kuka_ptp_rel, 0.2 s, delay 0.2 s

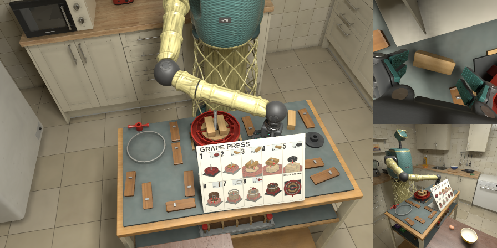R joints 75 5 87 80 76 83 -84, 720 219 931, 0 0 -100, -33 -94 0, 112. Torso joints 820. Base. Camera 1598 34 2110, -64 -13 -76, -11 99 -8

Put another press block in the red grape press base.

PTP_REL {A1 -0.84, A2 -0.10, A3 -0.69, A4 -0.59, A5 -0.74, A6 -1.49, A7 -0.69}
